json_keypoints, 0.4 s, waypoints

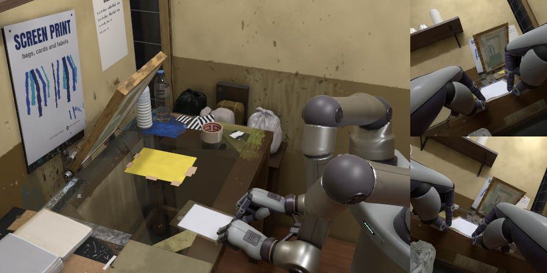R 497 -32 12, 67 -13 -73, 61 -47 64, 0, tips 17 42 138, 23 54 138, 5 32 83, -11 28 70. L 549 39 13, 39 -56 -73, -67 37 -64, 0, tips 17 -40 138, 23 -53 137, 6 -34 90, -11 -29 78. Camera 734 866 895, -13 -83 -54, -99 16 0
{"right": {"points": [415.8, -15.7, 99.5, 490.5, -27.0, 5.7, 502.6, -36.3, 18.6], "thumb": [17.0, 41.9, 138.4], "index": [22.6, 53.6, 137.6], "middle": [5.5, 32.5, 83.1], "ring": [-11.0, 27.7, 70.3]}, "left": {"points": [501.9, 106.7, 100.8, 541.8, 43.1, 6.7, 555.3, 35.7, 19.5], "thumb": [17.3, -39.8, 137.9], "index": [22.5, -52.9, 137.3], "middle": [5.5, -33.6, 89.6], "ring": [-11.0, -29.0, 77.9]}}

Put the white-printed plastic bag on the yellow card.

{"right": {"points": [417.6, -17.0, 110.5, 492.3, -28.3, 16.7, 504.4, -37.7, 29.6], "thumb": [18.4, 61.4, 131.8], "index": [21.8, 38.3, 131.5], "middle": [5.5, 31.7, 78.8], "ring": [-11.0, 27.7, 70.2]}, "left": {"points": [503.6, 105.3, 110.7, 543.6, 41.7, 16.7, 557.1, 34.3, 29.5], "thumb": [17.4, -50.3, 135.0], "index": [22.5, -45.6, 134.3], "middle": [5.5, -33.6, 88.3], "ring": [-10.9, -29.1, 77.9]}}
